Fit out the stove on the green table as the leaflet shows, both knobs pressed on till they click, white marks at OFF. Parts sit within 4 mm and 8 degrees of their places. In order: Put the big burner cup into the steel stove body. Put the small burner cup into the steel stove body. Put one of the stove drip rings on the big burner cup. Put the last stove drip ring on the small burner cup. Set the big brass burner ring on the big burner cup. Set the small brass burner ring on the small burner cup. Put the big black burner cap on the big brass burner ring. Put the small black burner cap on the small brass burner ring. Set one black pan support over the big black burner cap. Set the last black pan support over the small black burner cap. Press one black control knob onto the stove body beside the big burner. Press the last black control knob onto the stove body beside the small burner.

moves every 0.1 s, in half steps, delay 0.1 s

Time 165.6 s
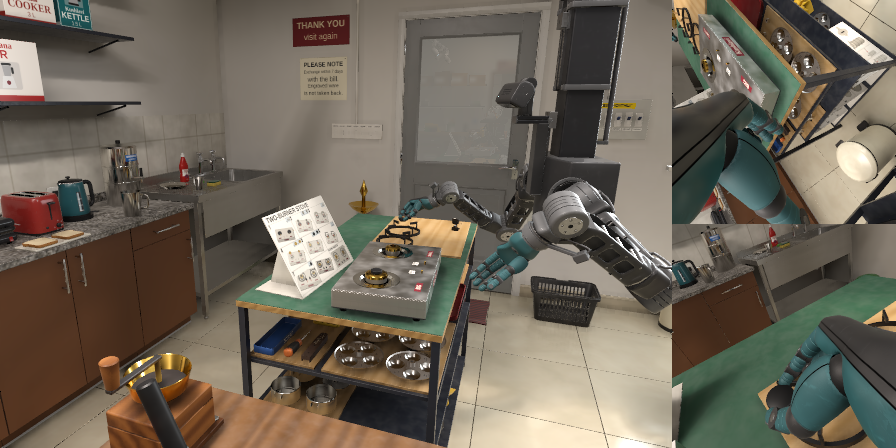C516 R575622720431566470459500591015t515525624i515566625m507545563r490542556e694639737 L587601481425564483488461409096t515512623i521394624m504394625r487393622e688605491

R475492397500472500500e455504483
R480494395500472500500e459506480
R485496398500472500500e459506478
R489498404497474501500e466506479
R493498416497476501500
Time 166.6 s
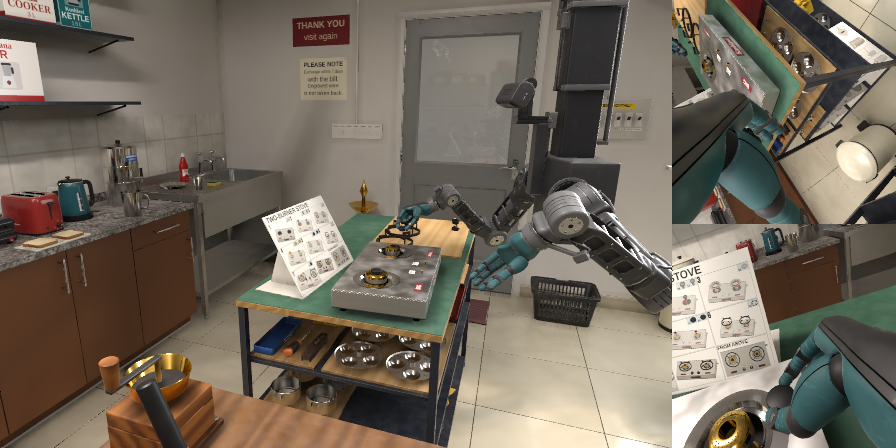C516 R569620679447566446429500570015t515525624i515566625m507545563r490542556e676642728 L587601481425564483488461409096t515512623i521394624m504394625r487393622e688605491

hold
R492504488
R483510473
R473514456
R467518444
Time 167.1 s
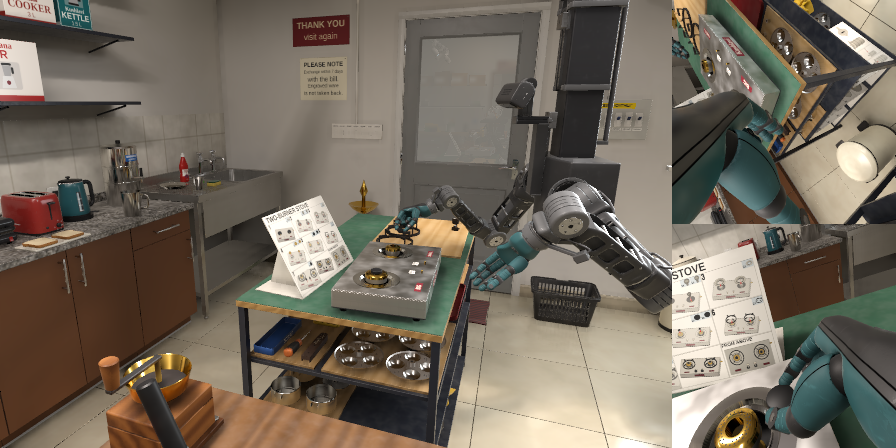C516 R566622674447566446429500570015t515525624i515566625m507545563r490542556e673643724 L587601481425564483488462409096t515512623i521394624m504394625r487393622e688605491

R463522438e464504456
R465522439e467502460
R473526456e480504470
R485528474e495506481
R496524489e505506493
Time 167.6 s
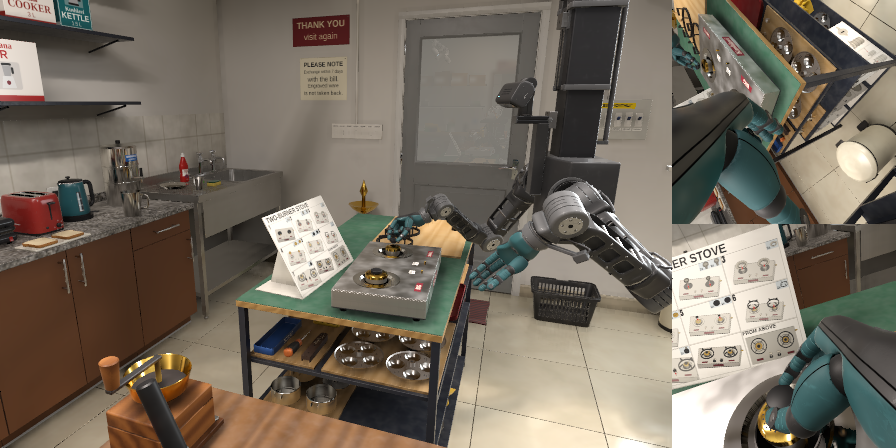C516 R558628662447566446429500570015t515525624i515566625m507545563r490542556e667644716 L587601481425564483488461409096t515512623i521394624m504394625r487393622e688605491

R499516497
R499510502
hold
hold
Rt500517495r499501500
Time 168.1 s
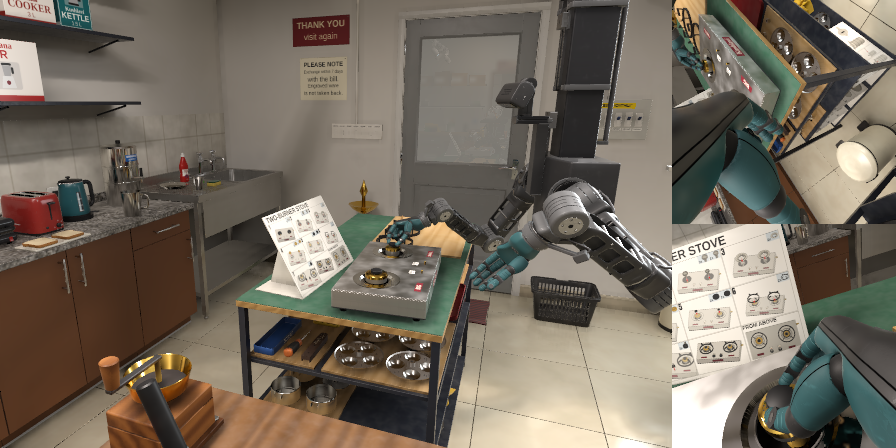C516 R558631661447565446429500570015t516525624i515565625m507545563r490543556e668644715 L587601481425564483488462409096t515512623i521394624m504394625r487393622e688605491

hold
R500500500
Rt499513497i502488497
Rt500504499i501496499
Rt500499500i500501500
Rt500497500i500503500
Rt500495500i500505500
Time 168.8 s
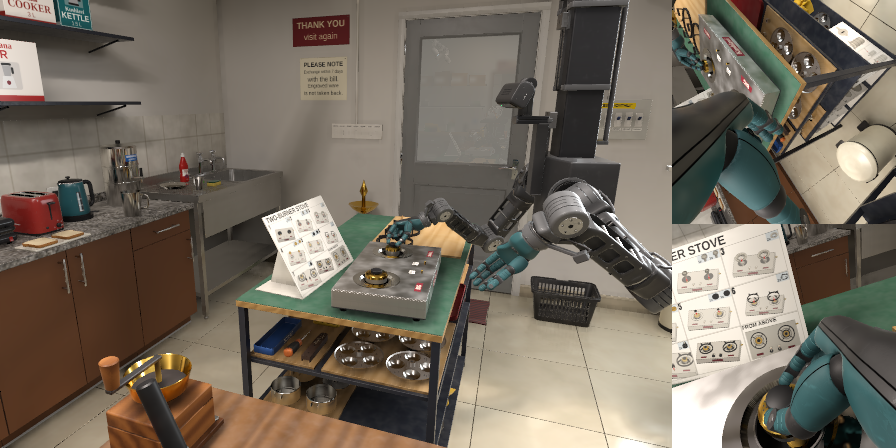C516 R558631661447566446429500570018t515523624i515567625m507545563r489543556e668644715 L587601481425564483488462408096t515512623i521394624m504394625r487393622e688605491

hold
R500498500t500498500i500503500m500500502r501499501
Ri500502500m500499506r501499505
R501498503t500497500i500505500m500500506
R509488510m500500506r500499505
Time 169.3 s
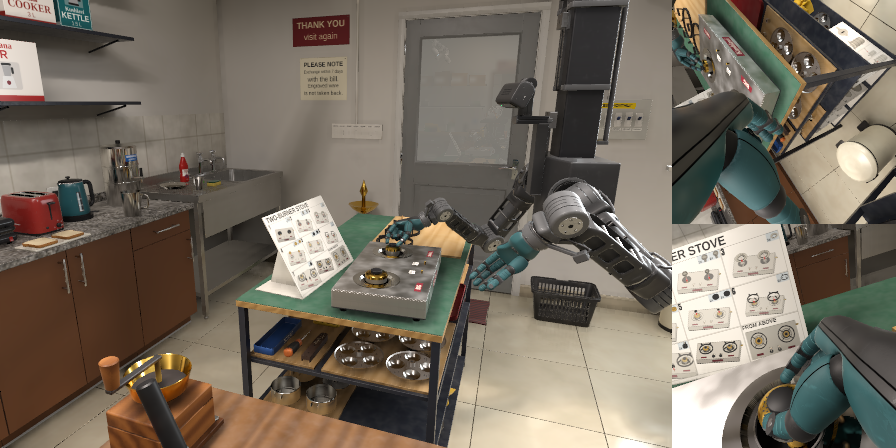C516 R558631661447566446429500570023t515520624i515572625m507544567r490542559e668644715 L587601481425564483488462408096t515512623i521394624m504394625r487393622e688605491

R518476519m500500505r500499505
R526464531m500499504
R530460541i500501500m500499503r500499504
R534456552r500499502
R537458555e520486544
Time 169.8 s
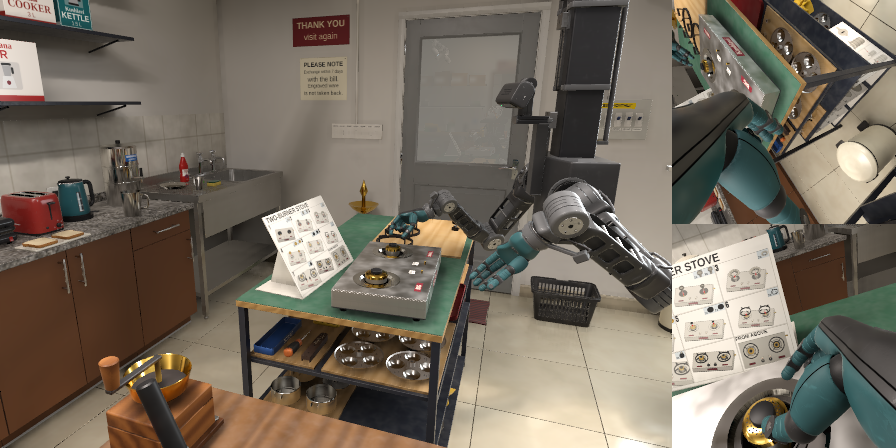C516 R565622670447565446429500570028t515517624i515577625m507543574r490540566e671643721 L587601481425564483488462408096t515512623i521394624m504394625r487393622e688605491

R531466548e518486538
R522476534e515490526
R511488516e507496514
R503496503
hold
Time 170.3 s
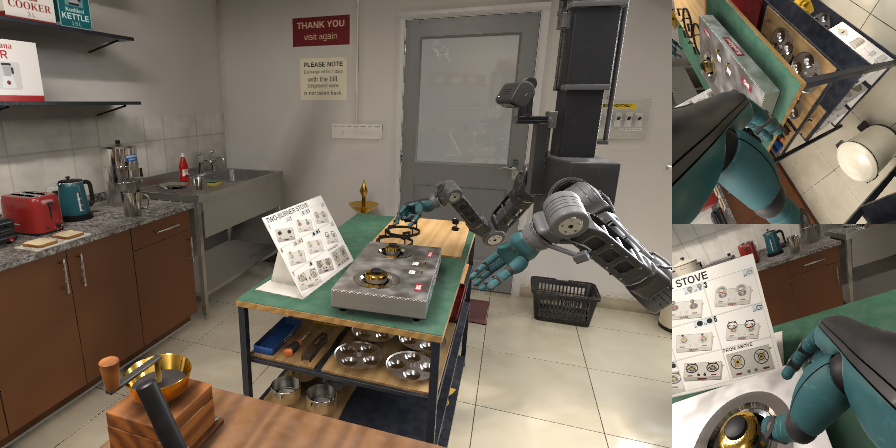C516 R570616678447566446428500570028t515517624i515577625m507543574r490540566e674641727 L587601481425564483488462408096t515512623i521394624m504394625r487393622e688605491

hold
R497500518502504501500t500506500i500495500
R493502536506508501500t500502500i500499500
R490506559508512501500t500507499i501494499m500500499r500500499
R491508577513516501500t500504500i500496500m500501500r500500501
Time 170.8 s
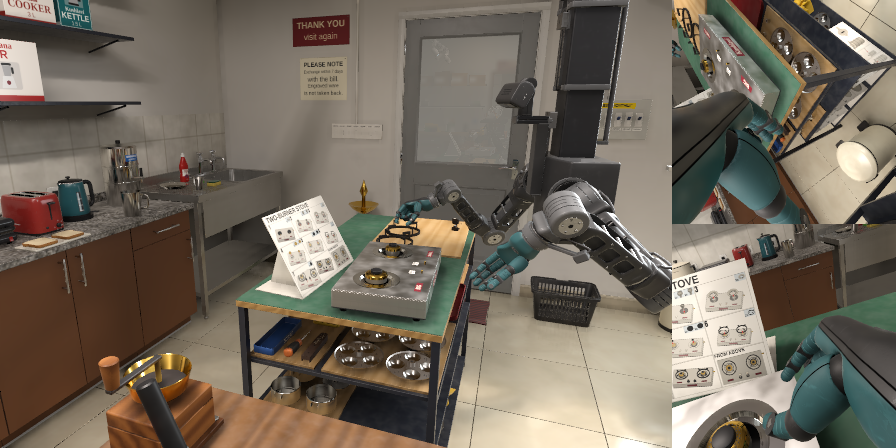C516 R569616683445567450431498573024t515520624i515574625m507543574r490540566e674641729 L587601481425564483488462408096t515512623i521394624m504394625r487393622e688605491

R498514591514520502500r500500501
R504516597515520500500t499502501i499498501m500500501r500500501e538486538
R511518601515520500500t500503500i500496500e543482541
R517518601515520500500t499500500i500499500e548484536
R523522599516520498500t500507498i501492498m500500499r500500498e552486531
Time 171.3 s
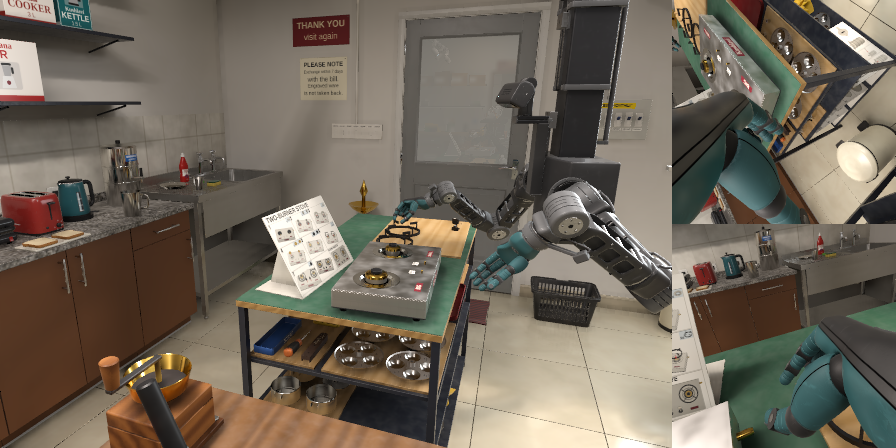C516 R570621711437572471446486583015t515525624i515568625m507543574r490540567e686637739 L587601481425564483488462408096t515512623i521394624m504394625r487393622e688605491

R528522597514520497500t500502500i500498500m499500500r500500499e551484529
R533522595514520497500t500505499i500495499m500500499e553482527
R538522593515520496500t501509498i501491498m500500497r500500497e558482523
R547524588515520496500t500501500i500499500m500501500r500500501e562482518
R555526580515520496500t501505499i501495499m500500499r500500499e566484513
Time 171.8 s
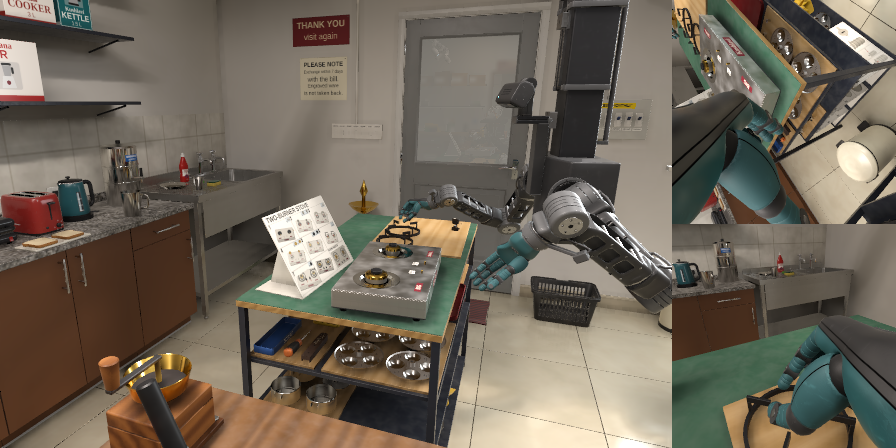C516 R580627737436576493461476589003t516534623i516560624m506543572r490540564e701632745 L587601481425564483488462408096t515512623i521394624m504394625r487393622e688605491

R559528569513518495500t499493502i499507502m500500502r500500502e564486508
R557524555511516496500e560488502
R545520537508512497500
R532514522506508496500
R517508512
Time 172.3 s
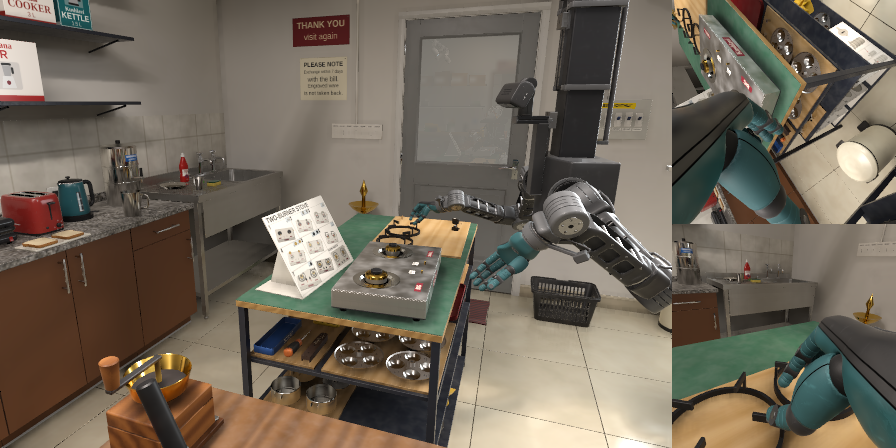C516 R593633751439579507472469591013t515527624i515566625m507544574r490540566e715629746 L587601481425564483488462408096t515512623i521394624m504394625r487393622e688605491

R505502504
hold
hold
R487508501
R475516502
R460524502
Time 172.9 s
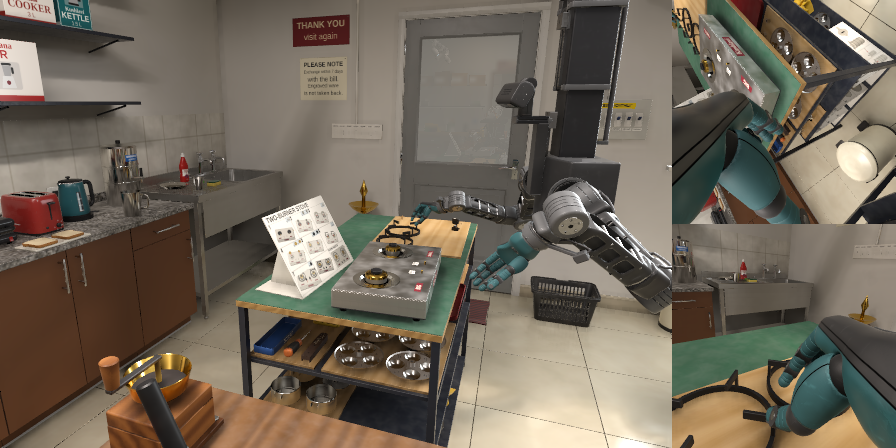C516 R593634751439579508472469591013t515527624i515566625m507544574r490540566e715629746 L587601481425564483488462408096t515512623i521394624m504394625r487393622e688605491

R452530501e459514495
R459532500500502500500e464512493
R471532501e475512492
R483530499e491510492
R491526500
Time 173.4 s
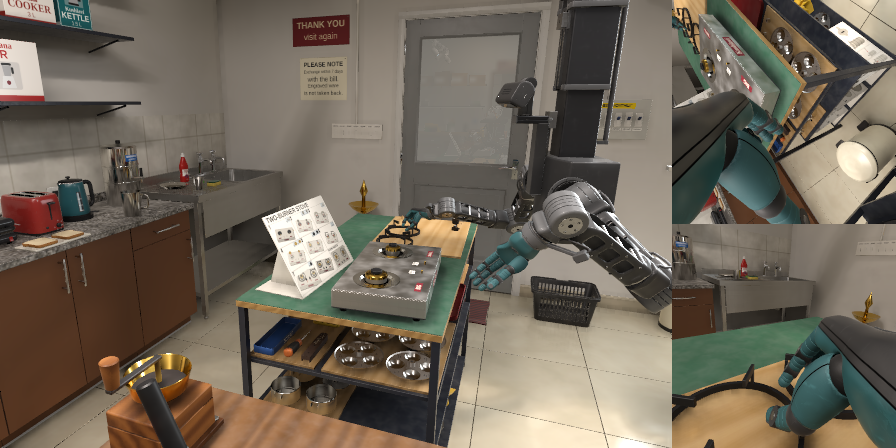C516 R582642752439579508473469591013t515527624i515566625m507544574r490540566e706633744 L587601481425564483488461409096t515512623i521394624m504394625r487393622e688605491

R497524501
R500526500
R501526498
R500522500
hold
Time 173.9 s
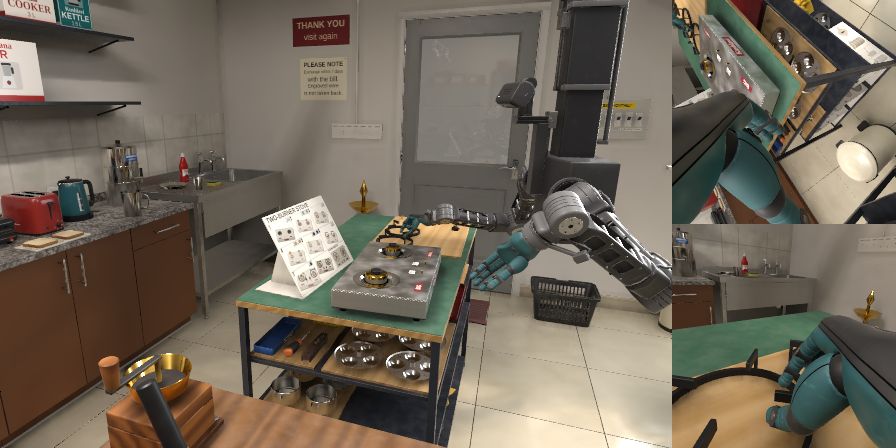C516 R581649752439579508473469591013t515527624i515566625m507544574r490540566e707635742 L587601481425564483488462409096t515512623i521394624m504394625r487393622e688605491

R500504500
hold
Rm499500501
Rt500506500i500495500
Rm500500501
Ri500495500
Rt500505500i500494500
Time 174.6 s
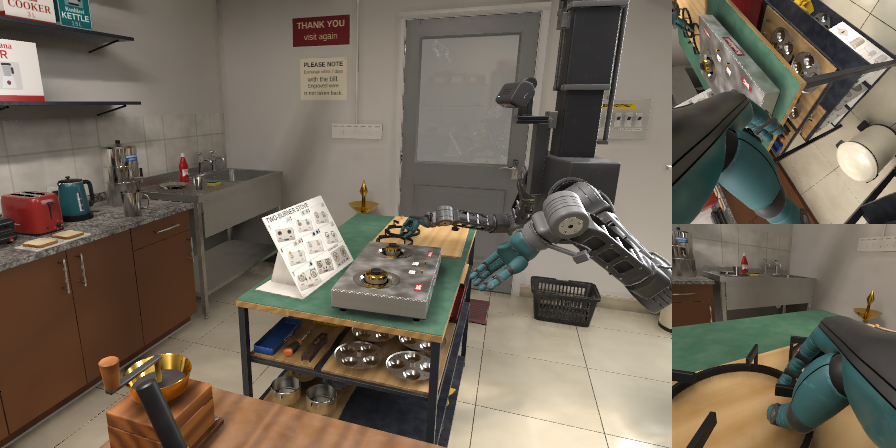C516 R581650752439579509473469591006t515532625i515562626m506543573r490540566e707635741 L587601481425564483488462408096t515512623i521394624m504394625r487393622e688605491

Rt500505500i500494500
Rt500505500i501494500
Rt500505500i501494500
Rt500505500i501494500
Rt500505500
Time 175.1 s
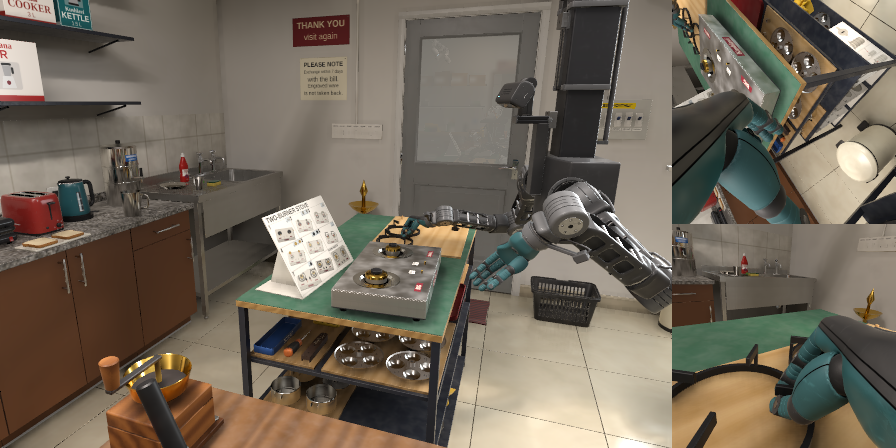C516 R581650752439579509473469591000t515538625i516554626m506544573r490540566e707635742 L587601481425564483488462408096t515512623i521394624m504394625r487393622e688605491

Rt501505498i501493498
R502502501t502514494i503485494m500500498r500500498
R502490501t503522490i504477489m500500497r500500497
R501474498t503523490m500500497
R498452499t503521491i502484492m500500497r500500497e492488514
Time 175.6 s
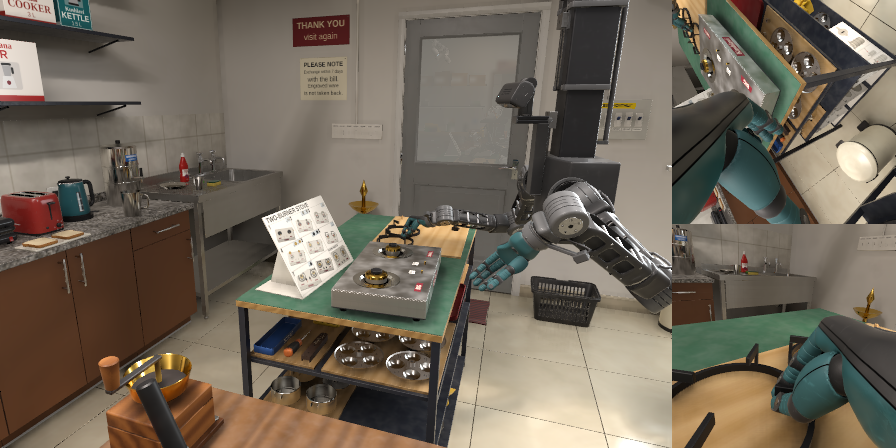C516 R582649752440579508473470591000t514540624i518549625m507544570r490540563e707635742 L587601481425564483488462409096t515512623i521394624m504394625r487393622e688605491

R497440503t505522491i503483492m500500497r500500497e489484519
R498436504m500500497e488486517
R500440500499500502500t506523490m500500497r500500497e487490514
R500450500m500500497
R500464500m500500497r500501497
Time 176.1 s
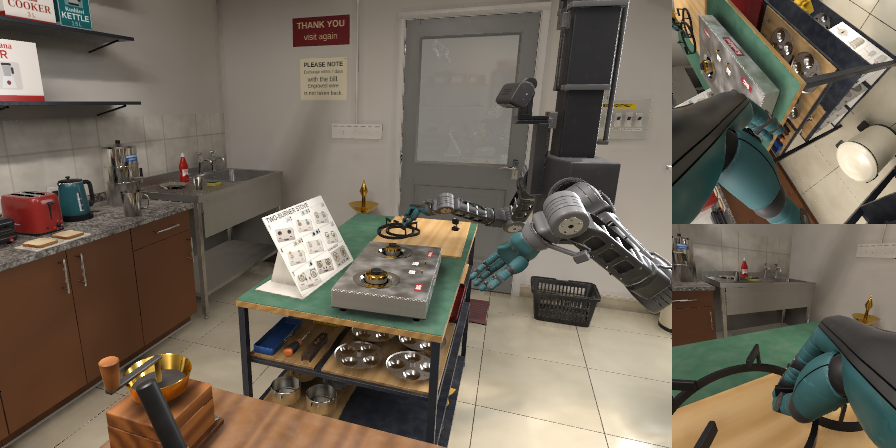C516 R582634752439579509473469591000t513540624i517549625m506545565r490540559e703631746 L587601481425564483488462409096t515512623i521394624m504394625r487393622e688605491

R500480500t506522491m500501498
hold
Rt507522491r500501499
hold
R499498502499500502500
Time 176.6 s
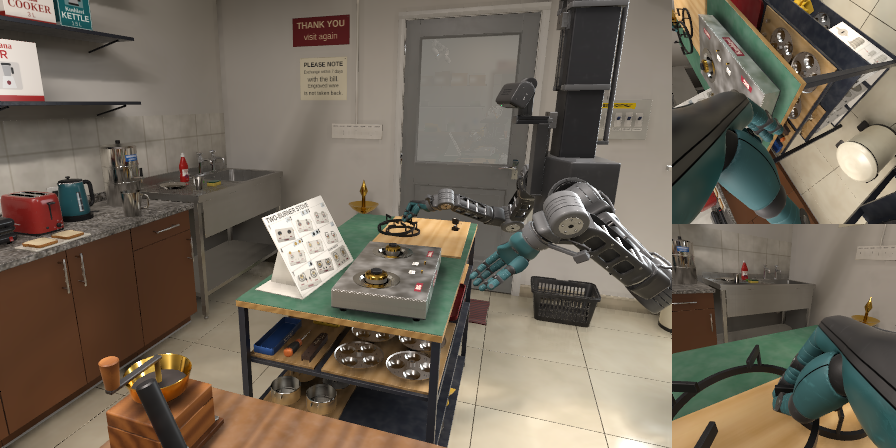C516 R582631752439579508473469591000t513540624i517549625m506546563r490542557e702631746 L587601481425564483488462409096t515512623i521394624m504394625r487393622e688605491

Rt507522490i503483492r500501499
R497494492499498502500
R492484479499492502500
R483472458497486501500
R476464440497480501500e470494504
